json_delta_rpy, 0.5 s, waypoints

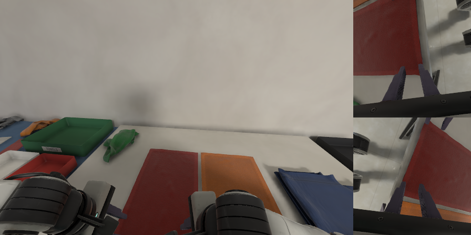R 355 -26 878, 34 23 -91, 93 8 36, 34. L 381 159 879, 35 -14 -92, -92 12 -37, 34. Base. Head 0 26. Camera 162 0 1316, 90 0 -44, 0 -100 0

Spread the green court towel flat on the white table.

{"right": {"position": {"x": 60.7, "y": -145.6, "z": 121.0}, "rotation": {"roll": 2.4, "pitch": 3.8, "yaw": 7.6}, "grip": 0.29}, "left": {"position": {"x": 62.0, "y": 39.9, "z": 120.9}, "rotation": {"roll": -2.5, "pitch": 3.8, "yaw": 2.6}, "grip": 0.30}, "base": {"forward": 0.0, "left": 0.1, "turn_left": 0.0}}
